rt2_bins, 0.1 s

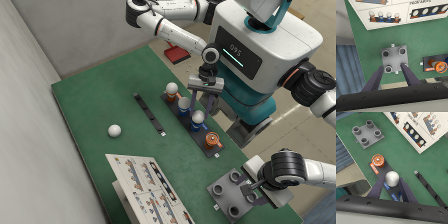R 279 27 120, 27 28 -92, 72 -70 0, 50. L 340 360 147, 0 0 -100, 0 -100 0, 64. Base. Camera 639 329 848, -30 -44 -85, -84 54 1

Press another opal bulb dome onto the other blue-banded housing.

0 127 128 126 128 128 128 175 128 128 128 128 128 128 128 128 128 128
